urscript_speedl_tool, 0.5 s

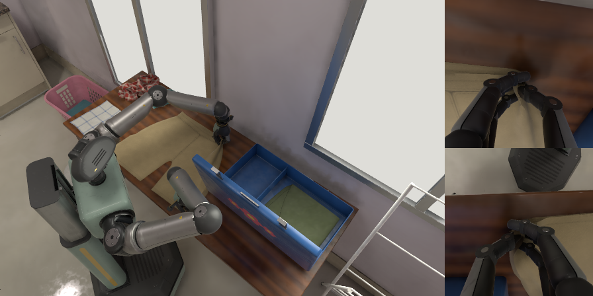R -174 1424 711, -2 100 0, -79 -2 62, 1, tips 0 -5 143, 23 -9 140, 0 14 147, -23 0 145. L -1 1429 1113, 0 100 0, 78 0 -62, 3, tips 0 7 144, 23 9 140, 0 -14 147, -23 -3 146. Base. Camera 1452, 0 80 60, 100 0 0

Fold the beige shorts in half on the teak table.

speedl(in_tool([0.003, 0.051, -0.079, 0.05, 0.00, -0.04]), a=5) # right
rq_move(255) # right
set_thumb([0.000, 0.000, 0.000]) # right
set_index([0.000, 0.000, 0.000]) # right
set_middle([0.000, 0.000, 0.000]) # right
set_ring([0.000, 0.000, 0.000]) # right
speedl(in_tool([0.000, -0.024, -0.044, -0.22, 0.01, -0.02]), a=5) # left
rq_move(255) # left
set_thumb([0.000, 0.000, 0.000]) # left
set_index([0.000, 0.000, 0.000]) # left
set_middle([0.000, 0.000, 0.000]) # left
set_ring([0.000, 0.000, 0.000]) # left
set_base([0.000, 0.000, 0.000])
